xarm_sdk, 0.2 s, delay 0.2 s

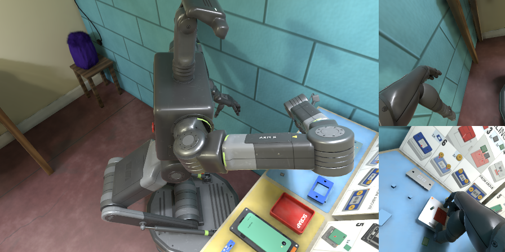R 486 -121 820, 1 -1 -100, 69 -72 2, 28, tips 16 17 107, 16 76 108, 6 44 72, -10 41 63, -22 40 57. L 238 324 610, 0 0 -100, -100 0 0, 96, tips 15 12 123, 21 -106 124, 4 -106 125, -13 -107 122, -28 -104 102. Base. Camera 51 -672 1688, -1 66 -75, 99 -8 -9
right.set_servo_cartesian([485.7, -121.2, 819.9, 179.0, 0.1, 43.9])
right.set_gripper_position(244)
right.move_thumb(16.1, 17.1, 107.0)
right.move_index(16.2, 75.7, 108.0)
right.move_middle(6.1, 43.7, 72.5)
right.move_ring(-10.4, 40.9, 63.1)
right.move_little(-22.2, 40.4, 56.5)
left.set_servo_cartesian([238.0, 324.4, 610.3, 179.9, -0.1, -89.9])
left.set_gripper_position(850)
left.move_thumb(15.0, 12.0, 123.1)
left.move_index(21.1, -105.7, 124.2)
left.move_middle(4.0, -106.2, 125.3)
left.move_ring(-12.6, -106.9, 121.6)
left.move_little(-28.2, -104.4, 102.2)
base.move(0.0, 0.0, 0.0)

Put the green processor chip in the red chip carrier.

right.set_servo_cartesian([485.3, -121.2, 823.0, 179.0, 0.1, 43.9])
right.move_thumb(16.1, 17.1, 106.0)
right.move_index(16.1, 75.8, 108.0)
right.move_middle(6.0, 43.6, 73.8)
right.move_ring(-10.3, 39.9, 65.9)
right.move_little(-21.7, 39.3, 58.9)
left.set_servo_cartesian([237.9, 324.5, 610.3, 179.9, -0.2, -89.9])
base.move(-0.1, 0.0, 0.0)
